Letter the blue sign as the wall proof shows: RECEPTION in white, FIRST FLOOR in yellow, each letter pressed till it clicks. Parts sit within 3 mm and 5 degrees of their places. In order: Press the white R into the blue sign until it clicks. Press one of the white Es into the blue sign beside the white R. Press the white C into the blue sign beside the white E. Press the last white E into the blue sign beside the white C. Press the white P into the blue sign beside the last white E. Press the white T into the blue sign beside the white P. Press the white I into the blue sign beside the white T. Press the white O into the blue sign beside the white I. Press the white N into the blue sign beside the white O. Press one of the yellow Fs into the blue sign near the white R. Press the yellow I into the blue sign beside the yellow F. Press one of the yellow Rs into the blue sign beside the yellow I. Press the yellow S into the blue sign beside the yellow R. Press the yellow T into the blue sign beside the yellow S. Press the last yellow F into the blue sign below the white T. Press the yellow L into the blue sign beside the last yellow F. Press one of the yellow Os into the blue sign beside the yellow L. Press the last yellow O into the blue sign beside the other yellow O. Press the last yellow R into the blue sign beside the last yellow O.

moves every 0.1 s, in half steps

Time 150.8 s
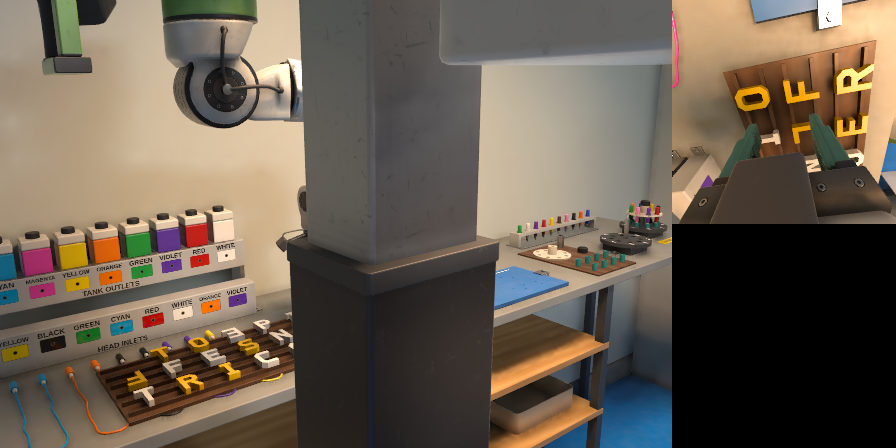C513 R485621573500600500557500418064e533510529

R381500449e469514547
R381500449e463526549
R381500449e457534551
R385500451e453538551
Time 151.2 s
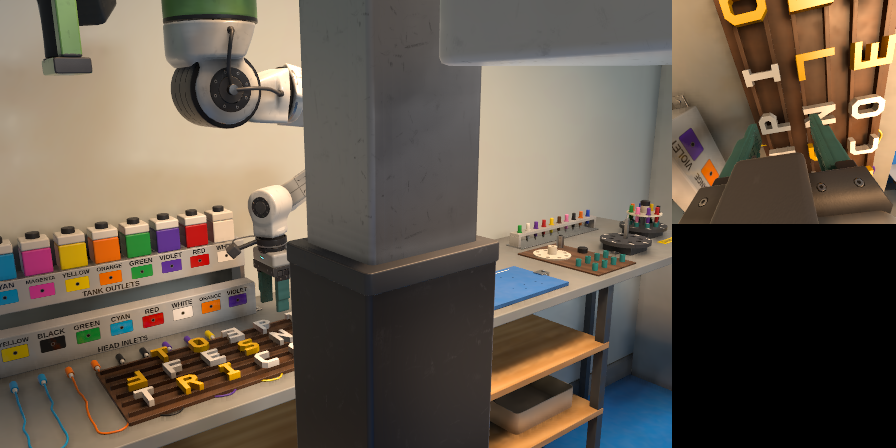C513 R459621561500600500557500418064e525514540

R391500454e443542553
R407508462e447546543
R433524471500498500500
R462532483
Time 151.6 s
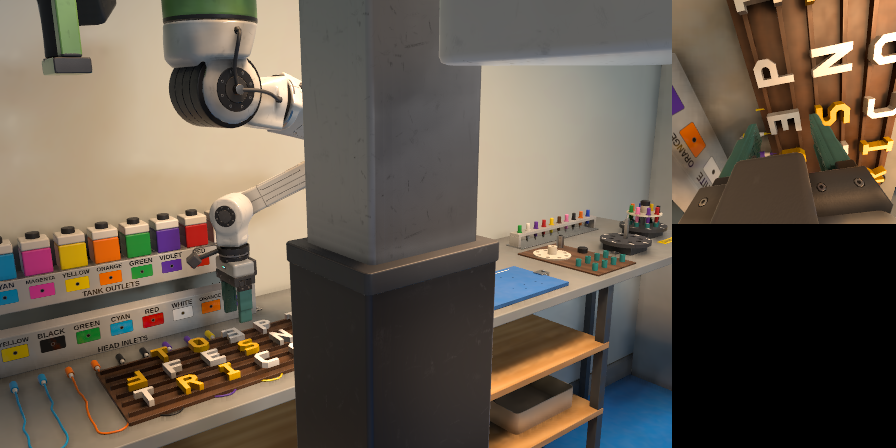C513 R441624554500600500558500418064e514524549

R484532492
R498522498
hold
hold
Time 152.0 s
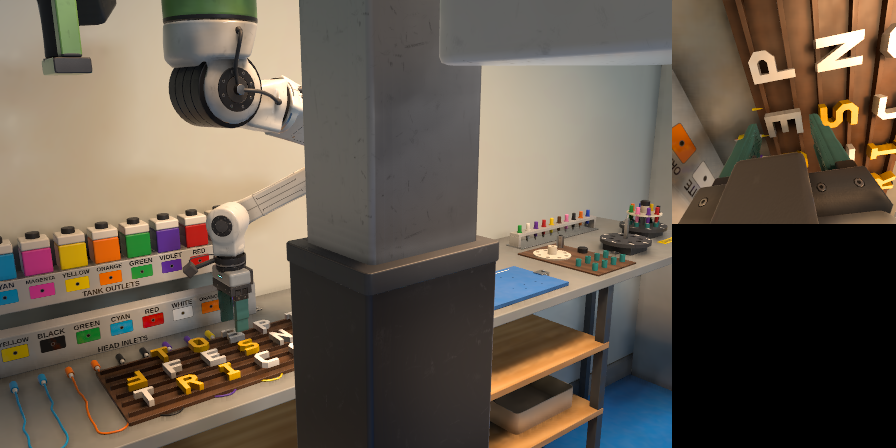C513 R440628553500600500558500418064e512528550

hold
R500500500
hold
R500508500
R500516500
R500522500
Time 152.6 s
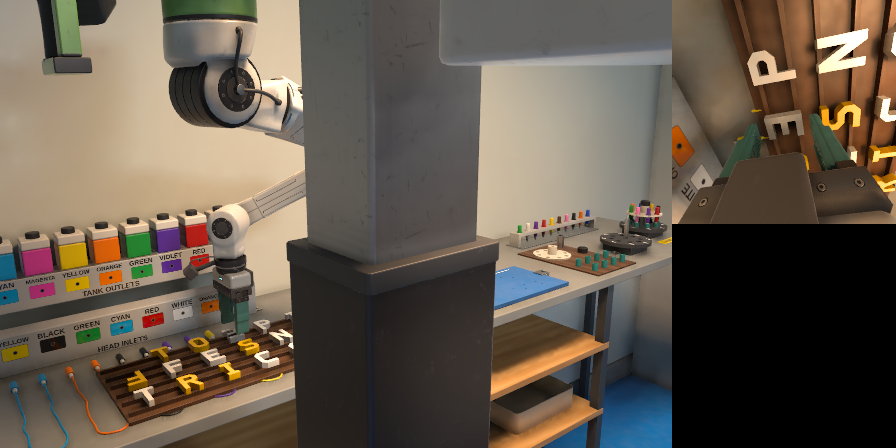C513 R440630553500600500558500418064e511529549

R500524500
R500520500
R498512500
hold
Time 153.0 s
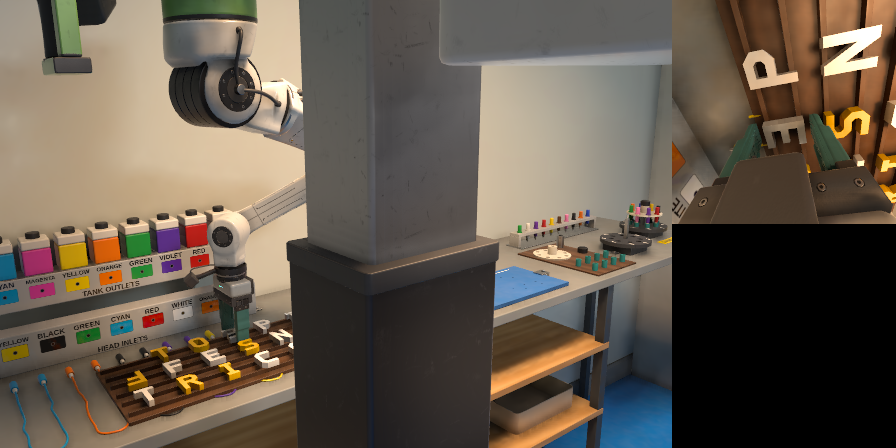C513 R440634553500600500558500419064e510532549

hold
R502500500500500500460
R502500500500500500460
R500500500500500500460
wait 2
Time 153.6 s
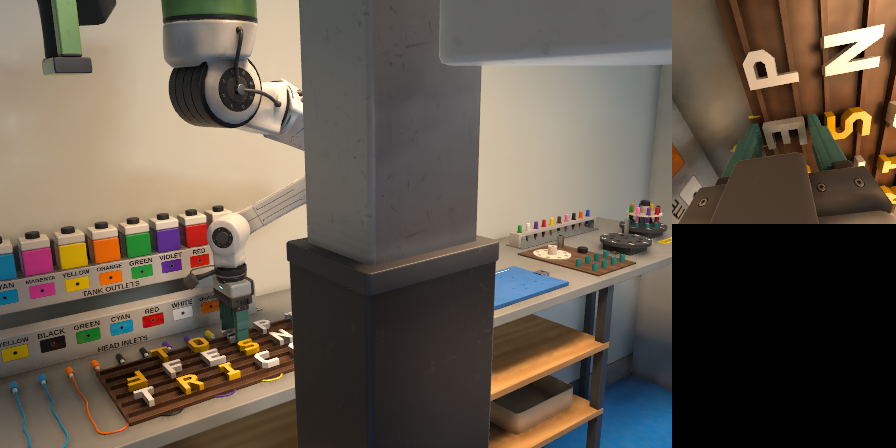C513 R440635554500600500558500419055e510532549

R500498500500500500460
R500498500500500500490
R500500500500500500490
R500498500500500500490
